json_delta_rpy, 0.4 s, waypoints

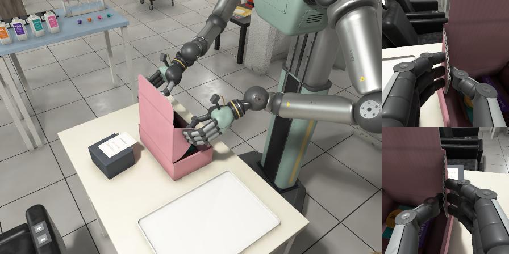R 569 14 189, 80 47 -37, 50 -86 -1, 0, tips 0 -7 144, 23 8 147, 0 8 146, -23 7 146. L 512 249 188, 93 -3 -37, -3 -100 -1, 0, tips 0 9 144, 23 -8 146, 0 -6 146, -23 -5 146. Base. Camera 735 883 805, -26 -71 -66, -94 34 0

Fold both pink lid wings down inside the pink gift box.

{"right": {"position": {"x": -14.4, "y": 7.3, "z": -6.0}, "rotation": {"roll": 1.1, "pitch": -3.1, "yaw": -3.5}, "thumb": {"thumb_x": 0.0, "thumb_y": 21.8, "thumb_z": -13.0}, "index": {"index_x": 0.0, "index_y": -14.0, "index_z": -7.0}, "middle": {"middle_x": 0.0, "middle_y": -12.4, "middle_z": -5.8}, "ring": {"ring_x": 0.0, "ring_y": -12.2, "ring_z": -5.6}}, "left": {"position": {"x": -9.2, "y": -13.7, "z": -8.0}, "rotation": {"roll": 0.6, "pitch": -3.3, "yaw": 3.3}, "thumb": {"thumb_x": 0.0, "thumb_y": -22.6, "thumb_z": -13.2}, "index": {"index_x": 0.0, "index_y": 11.3, "index_z": -4.9}, "middle": {"middle_x": 0.0, "middle_y": 12.1, "middle_z": -5.8}, "ring": {"ring_x": 0.0, "ring_y": 11.2, "ring_z": -5.1}}, "base": {"forward": 0.0, "left": 0.5, "turn_left": 0.0}}
